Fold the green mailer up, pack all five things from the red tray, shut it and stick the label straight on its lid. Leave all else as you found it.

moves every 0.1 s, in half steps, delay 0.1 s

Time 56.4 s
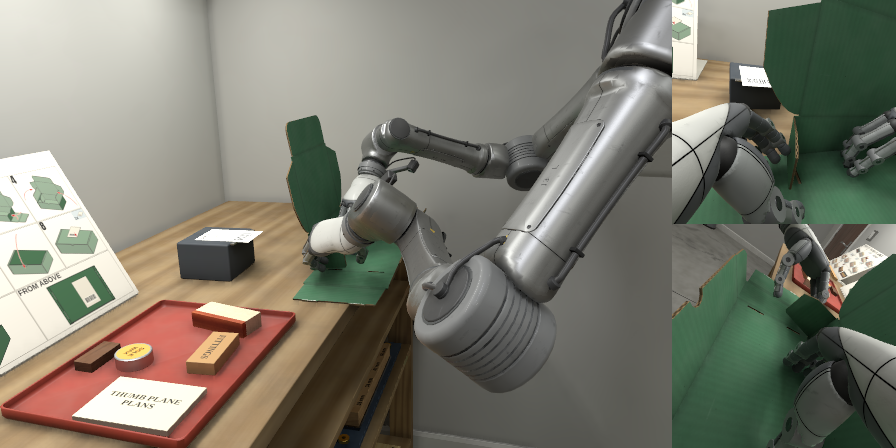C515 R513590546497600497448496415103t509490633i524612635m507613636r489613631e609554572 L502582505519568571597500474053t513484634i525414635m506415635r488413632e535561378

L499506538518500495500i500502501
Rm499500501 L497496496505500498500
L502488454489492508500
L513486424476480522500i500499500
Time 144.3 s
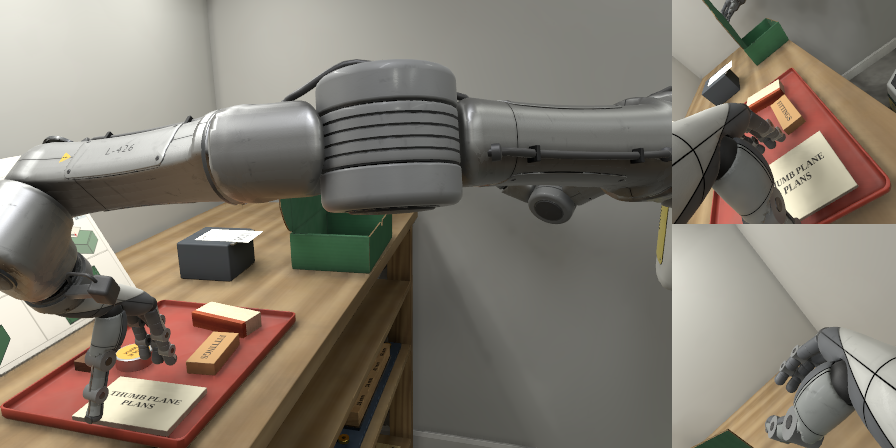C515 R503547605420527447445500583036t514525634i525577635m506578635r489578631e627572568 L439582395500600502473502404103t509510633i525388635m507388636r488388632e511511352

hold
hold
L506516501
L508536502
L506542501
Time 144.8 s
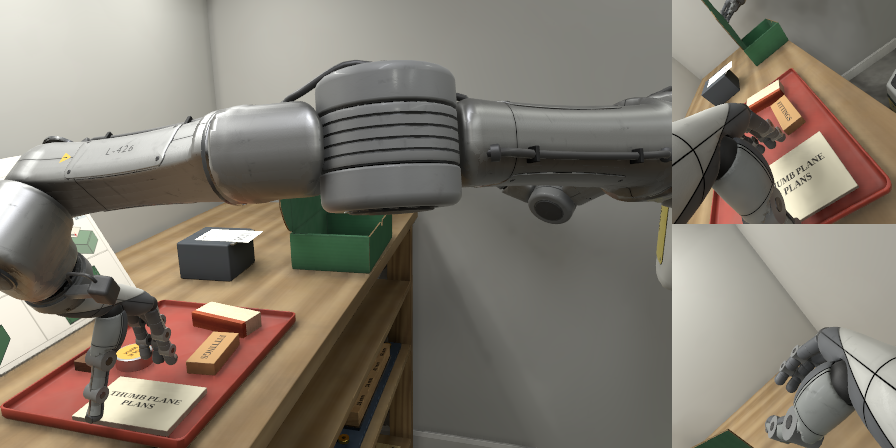C515 R504547605420527447445500583036t514525634i525577635m506578635r489578631e627572568 L440583395501600502473502404103t509510633i525388635m507388636r488388632e511512352

L504534502
L503518499
hold
L502508501
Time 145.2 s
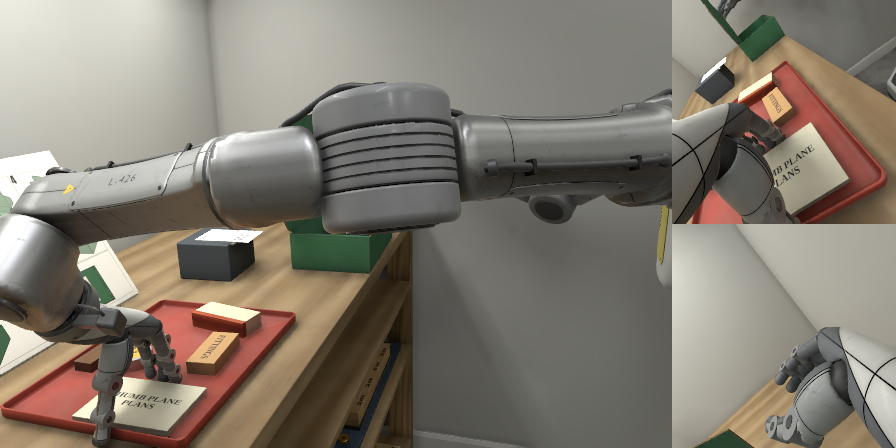C515 R504546605420527447445500583036t514525634i525577635m506578635r489578631e627572568 L440589395501600503473503404103t509510633i525388635m507388635r488388632e510515352

hold
Lt501496501i500501500m500503501r500501500
Lt501492501i500504501m499507501r500504500
Lt500497501i500507500m500510501r500508500
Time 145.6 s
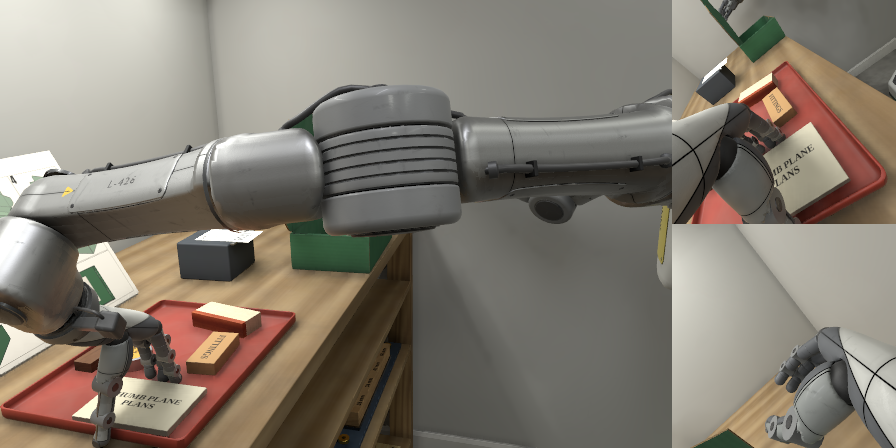C515 R504547605420527447445500583036t514525634i525577635m506578635r489578631e627572568 L440590395501600504473504404103t509509633i525389635m507388635r488388632e510516353

Li500510500m500513501r500510500
Li500511500m500514501r500510500
Lt500497501i500505500m499514501r500509500
Li500505500m499512501r500504500
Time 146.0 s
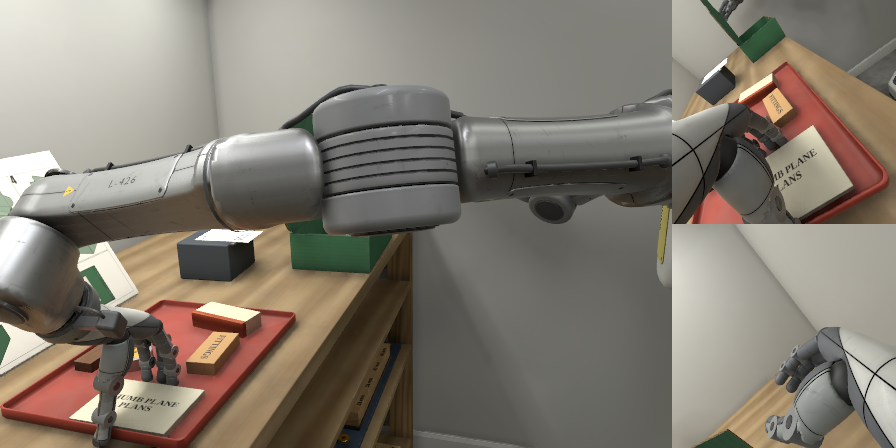C515 R504547605420526447445500583036t514525634i525577635m506578635r489578631e627572568 L440589395501600504473504404098t509511633i525398635m507393634r489399632e510516353

Li500505500m500506501r500503500
Li500505500m500506501
hold
Lt500497501r500499500
hold
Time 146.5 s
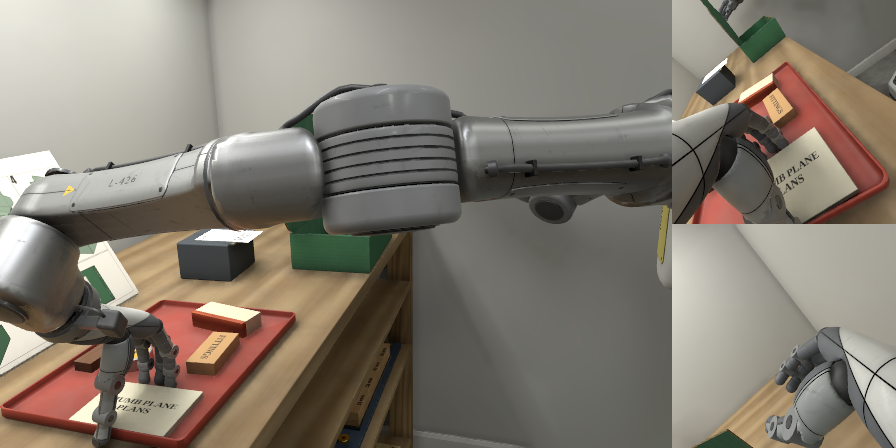C515 R504547605420526447445500583036t514525634i525577635m506578635r489578631e627572568 L440589395501600504473504404095t509511633i525402635m507397635r489403632e510516353

Lt500498501
Lt500498501
Lm500501501
Lt500491503i500506501m500503501
Lt500483504i499510501m500506501r500501500
Lt500477504i499514500m500508500r500502500
Lt500478504m500508500
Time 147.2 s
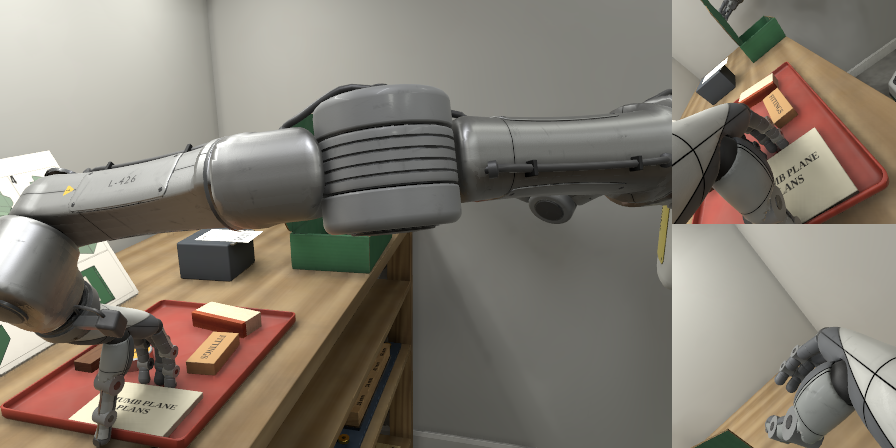C515 R504547605420526447445500583036t514525634i525577635m506578635r489578631e627572568 L440589395501600504473504404093t509509633i525403635m507396635r489403632e510516353

L504510502t500479503i499513499r500502500
L506510505t500479503i499514500r500503500
L505510507t500479503m500502501
L505508509t500479503r500503500
